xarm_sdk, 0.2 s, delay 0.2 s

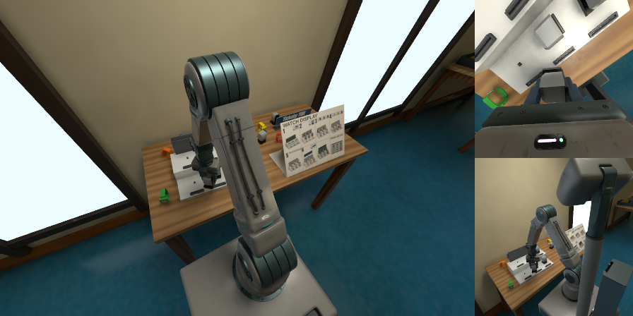R 470 5 124, 0 0 -100, -65 -76 0, 45. Base. Camera -7 113 787, 59 -32 -74, -47 -88 0
arm.set_servo_cartesian([469.9, 4.7, 124.0, 179.8, 0.1, -40.6])
arm.set_gripper_position(346)
base.move(0.0, 0.0, 0.0)

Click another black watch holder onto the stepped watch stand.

arm.set_servo_cartesian([539.7, 53.1, 112.1, 180.1, 0.2, -11.6])
arm.set_gripper_position(265)
